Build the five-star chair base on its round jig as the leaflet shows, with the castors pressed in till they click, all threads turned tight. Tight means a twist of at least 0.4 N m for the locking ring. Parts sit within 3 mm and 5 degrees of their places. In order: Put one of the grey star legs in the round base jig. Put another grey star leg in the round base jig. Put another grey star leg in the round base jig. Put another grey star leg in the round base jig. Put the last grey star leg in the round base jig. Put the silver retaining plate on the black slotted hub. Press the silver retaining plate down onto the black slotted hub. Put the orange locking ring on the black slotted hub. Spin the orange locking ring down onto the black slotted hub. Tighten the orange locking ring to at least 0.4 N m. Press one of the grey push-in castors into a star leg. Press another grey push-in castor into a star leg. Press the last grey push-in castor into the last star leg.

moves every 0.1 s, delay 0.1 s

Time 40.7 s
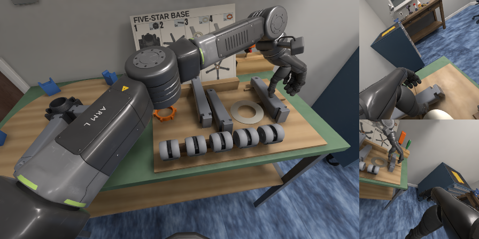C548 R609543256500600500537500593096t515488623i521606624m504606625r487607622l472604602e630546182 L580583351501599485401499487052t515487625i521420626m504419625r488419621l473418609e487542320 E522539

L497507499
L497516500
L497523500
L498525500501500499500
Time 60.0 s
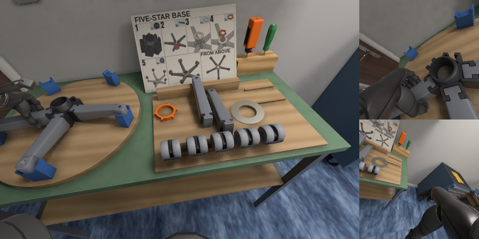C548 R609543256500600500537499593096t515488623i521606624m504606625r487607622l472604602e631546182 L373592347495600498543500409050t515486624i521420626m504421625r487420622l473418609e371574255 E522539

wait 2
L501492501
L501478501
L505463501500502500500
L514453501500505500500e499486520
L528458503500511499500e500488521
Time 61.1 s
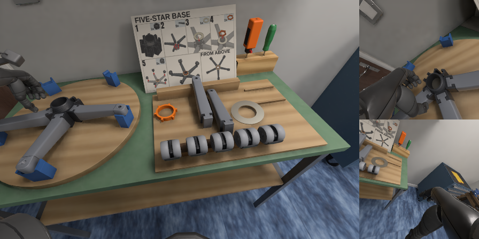C548 R609543256500600500537500593096t515488623i521606624m504606625r487607622l472604602e631546182 L390573348496600500522500402050t515486624i520420626m504421625r487420622l473418609e370567265 E522539

L557499505501522498500e501491512
L556500505501521498500e502489515
L557500505501521498500
L557500505501521498500
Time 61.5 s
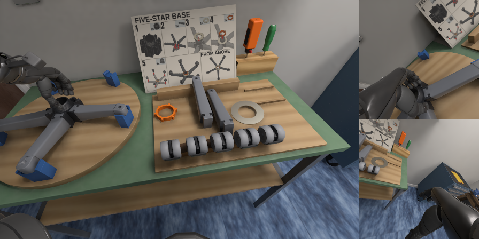C548 R609543256500600500537499593096t515488623i521606624m504606625r487607622l472604602e631546182 L411574350498600502494501400050t515486624i520420626m504421625r487420622l473418609e371563270 E522539

L557500505501522498500
L556500505501521498500
L557500505501521498500
L556500505501521498500
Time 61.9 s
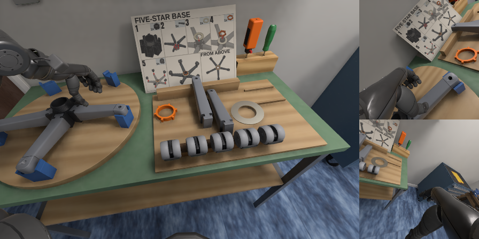C548 R609543256500600500537500593096t515488623i521606624m504606625r487607622l472604602e631546182 L431574352500600503469503405050t515486624i520420626m504421625r487420622l473418609e372557276 E522539

L556500505501521498500
L556500505501521498500
L556500505501521498500
L556499506501521498500
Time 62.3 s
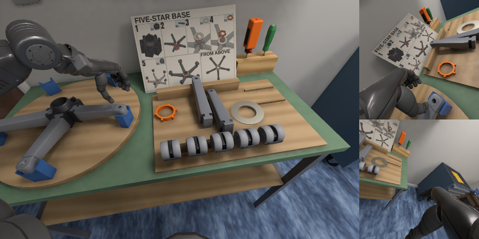C548 R609543256500600500537500593096t515488623i521606624m504606625r487607622l472604602e631546182 L455574353503600503441504419050t515486624i520420626m504421625r487420622l473418609e378545290 E522539

L556499506501521498500e524473531
L556499505501521498500
L555499505502520498500
L555499505502521498500
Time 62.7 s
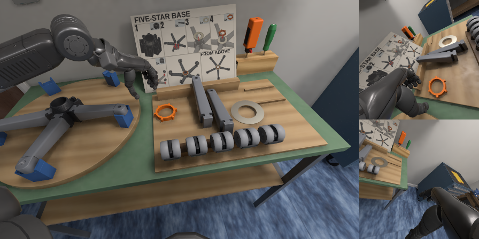C548 R609543256500600500537500593096t515488623i521606624m504606625r487607622l472604602e631546182 L476574355505600503421506439050t515486624i520420626m504421625r487420622l473418609e389535302 E522539

L555499506501521498500
L556499506501521498500e542488533
L556500505501521497500e544491531
L555501504502520497500
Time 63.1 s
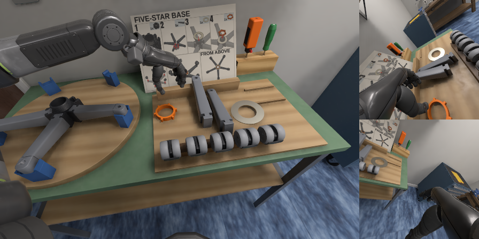C548 R609543256500600500537500593096t515488623i521606624m504606625r487607622l472604602e631546182 L498574357508600502407508463050t515486624i520420626m504421625r487420622l473418609e404530314 E522539

L553504504501520498500
L542511503501516499500
L523520502501509499500
L506521500
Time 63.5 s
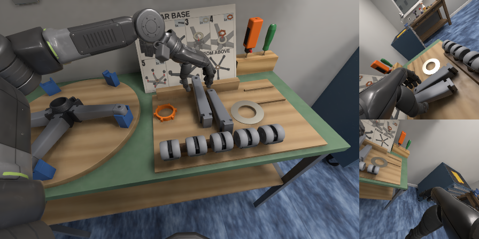C548 R609544256500600500537500593096t515488623i521606624m504606625r487607622l472604602e630546182 L517577358510599501401510487050t515486624i520420626m504421625r487420622l473418609e418533323 E522539

L498512499
hold
hold
hold
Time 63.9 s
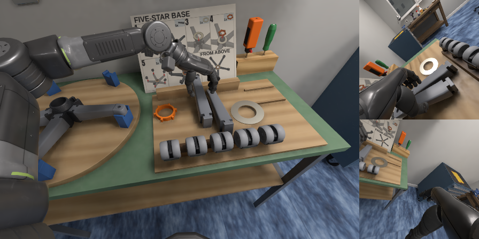C548 R609543256500600500537500593096t515488623i521606624m504606625r487607622l472604602e630546182 L517582358511599502401511487050t515486624i520420626m504421625r487420622l473418609e418535323 E522539

hold
hold
hold
L498498499
hold
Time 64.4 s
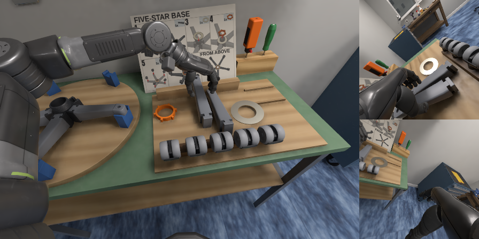C548 R609543256500600500537500593096t515488623i521606624m504606625r487607622l472604602e630546182 L517582358511599502401511487050t515486624i520420626m504421625r487420622l473418609e418535323 E522539

L498499499
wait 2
L498509499
L498520499e499506501
L498527499e498509501
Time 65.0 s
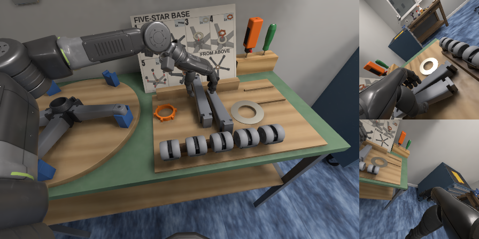C548 R609543256500600500537500593096t515488623i521606624m504606625r487607622l472604602e630546182 L517584358511599502401511487050t515486624i520420626m504421625r487420622l473418609e418536323 E522539

L498524499e499508501
L498515499e500506501
hold
L499500499
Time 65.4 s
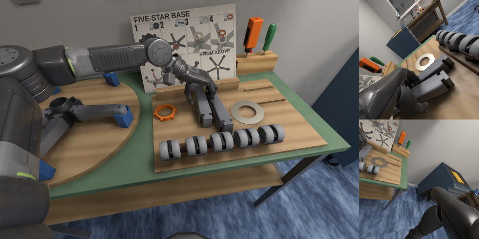C548 R609543256500600500537500593096t515488623i521606624m504606625r487607622l472604602e630546182 L516592358511599502401511487050t515486624i520420626m504421625r487420622l473418609e417538323 E522539

hold
hold
Lt500493500i501505500m500505500r500505500l500505500
hold
Lt500494500i500506500m500505500r500505500l500505500
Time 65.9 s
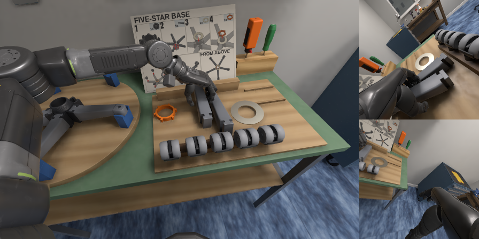C548 R609544256500600500537500593096t515488623i521606624m504606625r487607622l472604602e630546182 L516592358511599502401511487042t515481624i521424626m504425625r487423622l473422609e417539323 E522539

Lt500495500i500506500m500505500r500505500l500505500
Li500507500m500505500r500505500l500505500
Lt500496500i500507500m500505500r500505500l500505500
Lt500496499i500504499m500501500r500507500l500506500
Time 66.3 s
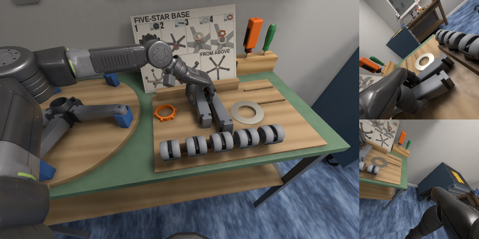C548 R609544256500600500537500593096t515488623i521606624m504606625r487607622l472604602e630546182 L517592358511599502401511487035t515479625i521429626m504429626r487429622l473427609e417539323 E522539

Lt501484496i499508498m500503499
Lt502473492i499513496m500505498r500504499
Lt502470491i499514496m500506498r500504499l500501500
Lt502470490i500516495m501508497r501505499l500501500
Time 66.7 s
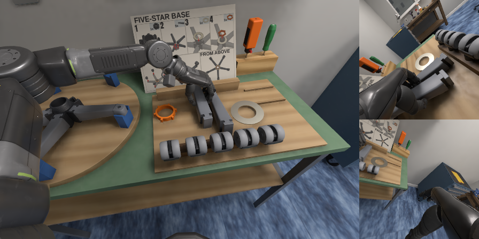C548 R609544256500600500537500593096t515488623i521606624m504606625r487607622l472604602e630546182 L517592358511599502401511487032t516477624i521430626m504430625r487432622l472431609e417538323 E522539

Lt501471491r501504499
hold
Li499517496m500507498r500504499l501502500
hold
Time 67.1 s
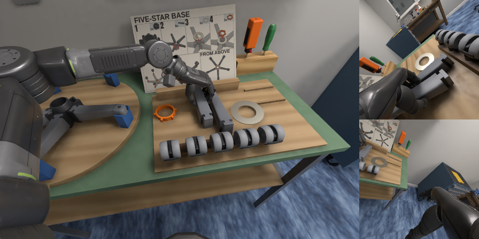C548 R609544256500600500537500593096t515488623i521606624m504606625r487607622l472604602e630546182 L517592358511599502401511487031t517477624i521430625m504431625r488432622l472432609e417538323 E522539

hold
L499494499
L499485499
L499471500
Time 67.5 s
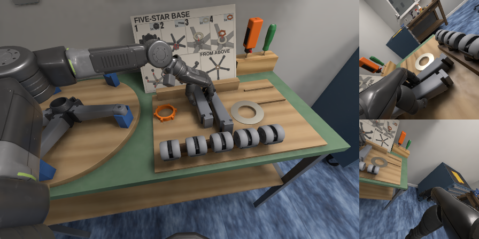C548 R609544256500600500537500593096t515488623i521606624m504606625r487607622l472604602e630546182 L516591358511599502401511487031t517477624i520430626m504431625r487432622l473433609e417538323 E522539

L499460500
L500454499t499471490i500517495e502482497
L500453499e504480497
L500459499e504483497
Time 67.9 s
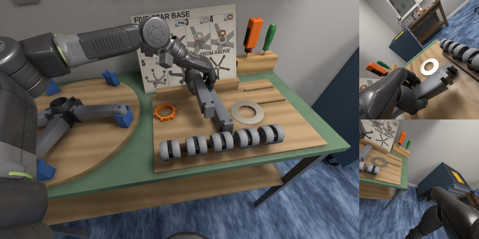C548 R609543256500600500537500593096t515488623i521606624m504606625r487607622l472604602e630546182 L516575358511599502401511487031t516477624i521430626m504431625r487432622l473432609e418532322 E522539

L499468500e503489498
L499481499e501493498
L499490500e501496499
L499496499
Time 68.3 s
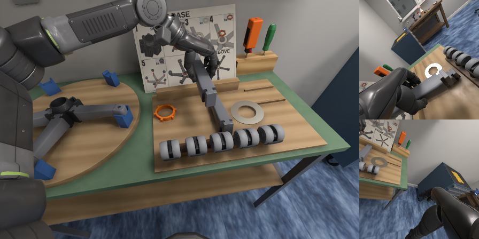C548 R609543256500600500537500593096t515488623i521606624m504606625r487607622l472604602e630546182 L517566358511599502401511487031t516477624i521430626m504431625r487432622l473432609e419528321 E522539

hold
hold
hold
B498506500
Lt498471490r501504499 B494517500
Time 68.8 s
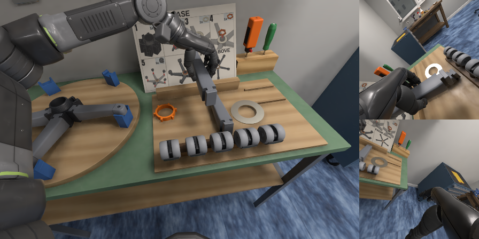C548 R609543256500600500537500593096t515488623i521606624m504606625r487607622l472604602e630546182 L516566358511599502401511487031t516477624i521430626m504431625r487432622l473432609e418528321 E522539

B490530499
B487542499
B483552499
B481559499
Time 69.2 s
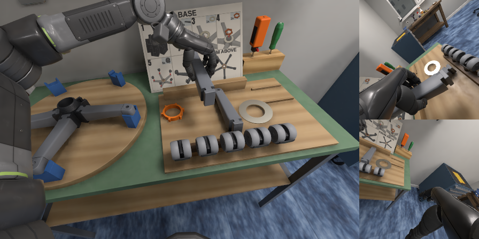C548 R608543256500600500537500593096t515488623i521606624m504606625r487607622l472604602e626545183 L515566358511599502401511487031t516477624i521430626m504431625r488432622l473432609e414528321 E522539

B479563499
B479564499
B479562499
B481559499
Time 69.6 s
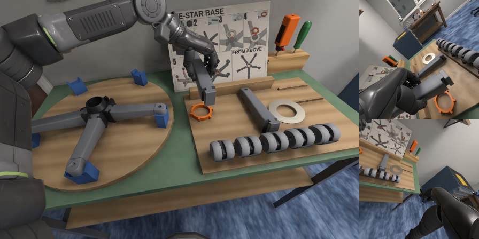C548 R609543256500600500537500593096t515488623i521606624m504606625r487607622l472604602e627546182 L516566358511599502401511487031t516477624i521430626m504431625r488432622l473432609e416528321 E522539

B483553499
B486544499
B489533499
B493521500
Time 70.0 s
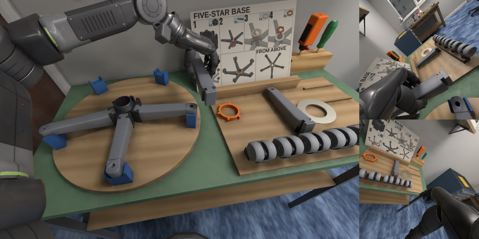C548 R609543256500600500537500593096t515488623i521606624m504606625r487607622l472604602e630546182 L517566358511599502401511487031t516477624i521430626m504431625r488432622l473432609e418528321 E522539

hold
hold
hold
hold
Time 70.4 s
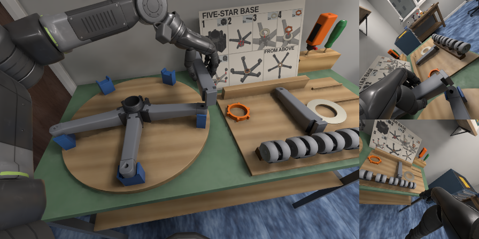C548 R610543256500600500537500593096t515488623i521606624m504606625r487607622l472604602e631546182 L517566358511599502401511487031t516477624i521430626m504431625r488432622l473432609e419528321 E522539

hold
hold
Lt498471491i500516496m500506499
hold
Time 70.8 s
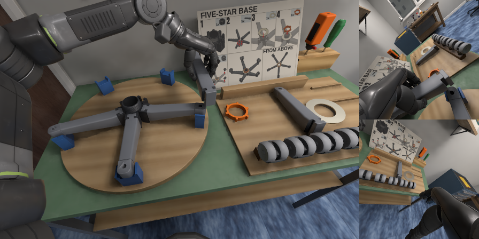C548 R609543256500600500537500593096t515488623i521606624m504606625r487607622l472604602e630546182 L516566358511599502401511487031t516477624i521430626m504431625r488432622l473432609e419528321 E522539

hold
hold
hold
L488497495500504500500
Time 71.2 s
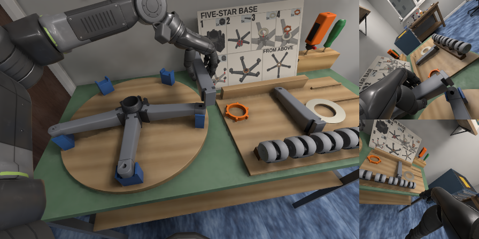C548 R609543256500600500537500593096t515488623i521606624m504606625r487607622l472604602e630546182 L516566358511599502401511487032t515477625i521431626m504431625r488432622l473432610e418528321 E522539

L475495492500508500500
L459496490500514499500
L450498492500517499500
L445500500500519500500e475516490
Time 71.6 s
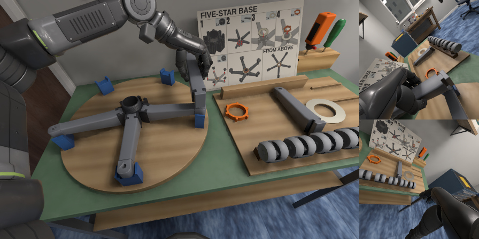C548 R609543256500600500537500593096t515488623i521606624m504606625r487607622l472604602e630546182 L506565355511599501401511500032t515477625i521431626m504431625r488432622l473432610e409533318 E522539

L446500510500520500500e485512494
L449500523499520500500e498507500
L452500532499520500500e511505508
L457500540499518500500e524501514
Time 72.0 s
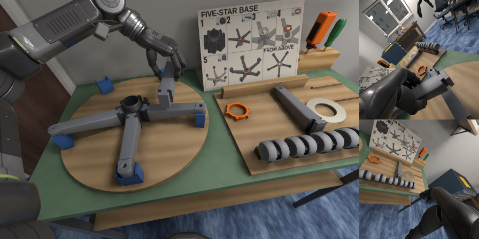C548 R609543256500600500537500593096t515488623i521606624m504606625r487607622l472604602e631546182 L487565360512599498404512525032t515477625i521431626m504431625r488432622l473432610e407536317 E522539

L463501543500516501500
L471500538500513501500
L480499527500510501500
L489499514
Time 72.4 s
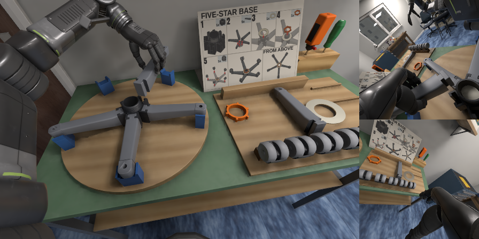C548 R609543256500600500537500593096t515488623i521606624m504606625r487607622l472604602e631546182 L474566374511599495410512542032t515477625i521431626m504431625r488432622l473432610e417537322 E522539

L496498505
hold
hold
hold
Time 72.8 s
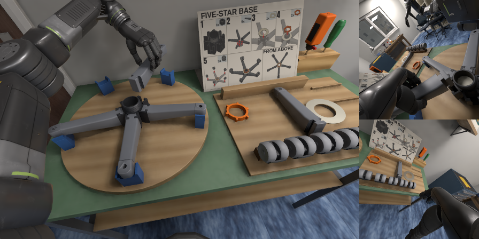C548 R609543256500600500537500593096t515488623i521606624m504606625r487607622l472604602e630546182 L471566378510599494412512546032t515477625i521431626m504431625r488432622l473432610e423536325 E522539

hold
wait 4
L501501498501502500500
L502505498501503501500
L502510498501503501500
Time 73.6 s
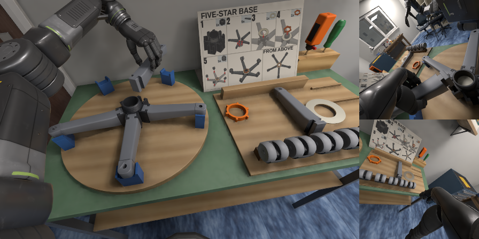C548 R609543256500600500537500593096t515488623i521606624m504606625r487607622l472604602e630546182 L472567378510599495412511547032t515477625i521431626m504431625r488432622l473432610e423537325 E522539

L502514499501502501500
L501518499
L500520499t500470490i500515496m501505498l500502499
L499521499
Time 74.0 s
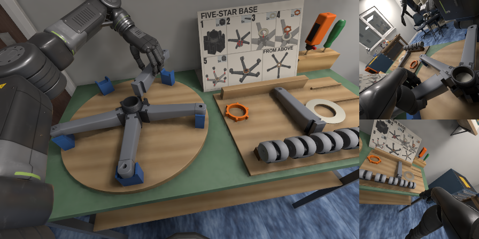C548 R609543256500600500537500593096t515488623i521606624m504606625r487607622l472604602e630546182 L473573378509600496414510549032t515477625i521431626m504431625r488432622l473432610e422540325 E522539

L499522499e496507500
L499522499
L500522499
L500520499
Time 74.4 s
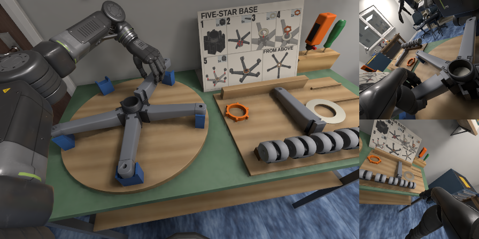C548 R609543256500600500537500593096t515488623i521606624m504606625r487607622l472604602e631546182 L473582378509600496414510549032t515477624i522431626m504431625r488432622l473432609e420543325 E522539

L499518499
L499511499
hold
hold
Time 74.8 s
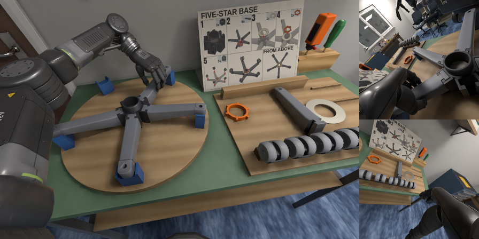C548 R609543256500600500537500593096t515488623i521606624m504606625r487607622l472604602e631546182 L473588378509600496414510549032t515477624i522431626m504431625r488432622l473432609e420546325 E522539

Lt500477494i499511497m500504499r500503499l500501500
L500500499t500492499i500504500m500501500r500501500
Lt500501500i500499500m500499500r500499500l500499500
Lt500501500i500499500m500499500r500499500l500499500
Lt500501500i500498500m500498500r500498500l500498500
